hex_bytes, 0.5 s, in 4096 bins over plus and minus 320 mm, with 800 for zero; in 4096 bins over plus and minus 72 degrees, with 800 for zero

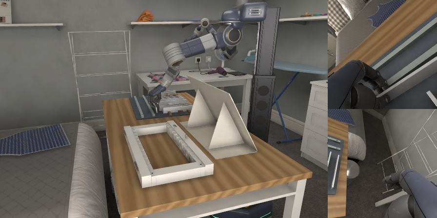R 190 163 1902, 0 100 0, -96 0 29, 96, tips 15 -12 123, 21 106 124, 4 106 125, -13 107 122, -28 104 102. L -63 448 1433, 0 100 0, 98 0 19, 2, tips 15 -40 124, 24 -56 125, 7 -56 125, -10 -40 64, -21 -40 58. Base. Camera 490, -1 31 95, 100 2 0

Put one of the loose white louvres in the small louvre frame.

7FE80080180080080000080080080080080080080080080080080080080080080071F7CE5B17CB7CC8A1FFF8018068038008008008008008008018017E68037FF7EC800800800
